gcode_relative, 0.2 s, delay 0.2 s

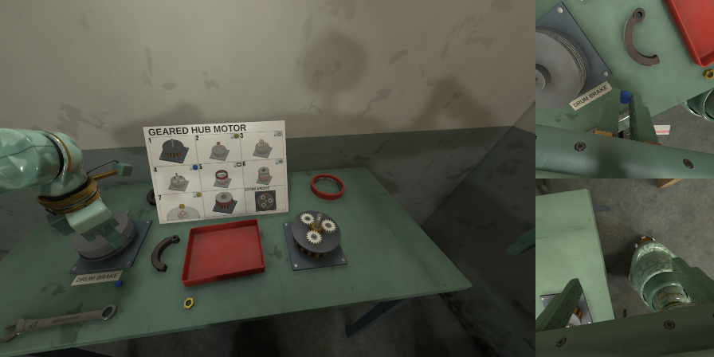R 318 -356 234, 0 -1 -100, -92 -38 1, 110. L 329 376 134, -1 0 -100, -48 -88 0, 13. Base. Camera 174 15 483, 76 13 -64, 17 -99 0

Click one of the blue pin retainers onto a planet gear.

T2 G91 G1 X8.9 Y-44.9 Z-0.3 A0.1 B0.2 C-1.6 S0.0
